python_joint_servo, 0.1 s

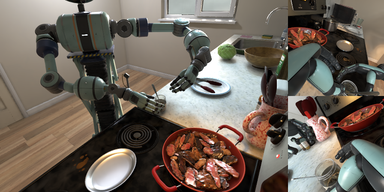R joints 57 -7 -87 74 27 -23 104, 456 352 56, -29 83 -47, 94 33 0, 81, tips 15 -1 125, 21 95 125, 4 94 125, -12 94 122. L joints 10 89 -25 89 -28 54 155, 465 431 139, -14 -75 -65, -98 20 -2, 35, tips 15 -21 125, 24 -71 126, 6 -71 126, -10 -40 66. Torso joints 478. Camera 1143 236 518, -85 7 -52, 11 99 -6
right.servo_j([1.002, -0.121, -1.517, 1.289, 0.463, -0.396, 1.819])
right.gripper.move(0.081)
right.move_thumb(0.015, -0.001, 0.125)
right.move_index(0.021, 0.095, 0.125)
right.move_middle(0.004, 0.094, 0.125)
right.move_ring(-0.012, 0.094, 0.122)
left.servo_j([0.180, 1.552, -0.436, 1.554, -0.480, 0.937, 2.699])
left.gripper.move(0.035)
left.move_thumb(0.015, -0.021, 0.125)
left.move_index(0.024, -0.071, 0.126)
left.move_middle(0.006, -0.071, 0.126)
left.move_ring(-0.010, -0.040, 0.066)
torso.move(0.478)

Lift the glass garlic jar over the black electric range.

right.servo_j([0.991, -0.159, -1.530, 1.241, 0.430, -0.381, 1.845])
right.gripper.move(0.074)
right.move_thumb(0.015, 0.005, 0.126)
right.move_index(0.021, 0.092, 0.125)
right.move_middle(0.004, 0.093, 0.125)
right.move_ring(-0.012, 0.092, 0.122)
left.servo_j([0.169, 1.544, -0.413, 1.526, -0.402, 0.971, 2.629])
left.gripper.move(0.026)
left.move_thumb(0.015, -0.030, 0.123)
left.move_index(0.023, -0.065, 0.124)
left.move_middle(0.006, -0.066, 0.124)
